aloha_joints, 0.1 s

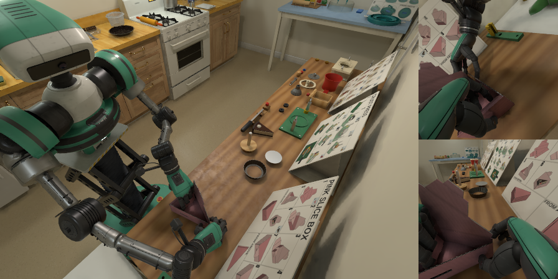R joints 53 18 -20 47 79 -83 -32, 579 -133 909, -40 48 -78, 72 69 5, 34, tips 17 29 122, 22 66 125, 4 91 125, -13 94 121, -28 95 107. L joints 37 10 -52 104 18 -79 26, 455 -85 911, 3 -2 -100, -84 54 -4, 14, tips 15 -29 124, 22 -73 127, 6 -44 74, -10 -40 66, -22 -39 59. Torso joints 303. Base. Camera 712 -393 1658, -27 64 -72, 93 36 -2
[0.650, 0.180, -0.913, 1.811, 0.307, -1.380, 0.462, 0.15, 0.015, -0.029, 0.124, 0.022, -0.073, 0.127, 0.006, -0.044, 0.074, -0.010, -0.040, 0.066, -0.022, -0.039, 0.059, 0.922, 0.312, -0.347, 0.818, 1.386, -1.455, -0.559, 0.36, 0.017, 0.029, 0.122, 0.022, 0.066, 0.125, 0.004, 0.091, 0.125, -0.013, 0.094, 0.121, -0.028, 0.095, 0.107, 0.303, 0.000, 0.000, 0.000]

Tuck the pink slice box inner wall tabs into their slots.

[0.639, 0.179, -0.919, 1.829, 0.285, -1.393, 0.486, 0.00, 0.019, -0.061, 0.110, 0.020, -0.041, 0.114, 0.006, -0.044, 0.071, -0.010, -0.040, 0.063, -0.021, -0.039, 0.057, 0.920, 0.312, -0.347, 0.821, 1.386, -1.455, -0.557, 0.32, 0.018, 0.032, 0.122, 0.021, 0.063, 0.125, 0.004, 0.091, 0.125, -0.013, 0.094, 0.121, -0.028, 0.094, 0.107, 0.303, 0.000, 0.000, 0.000]
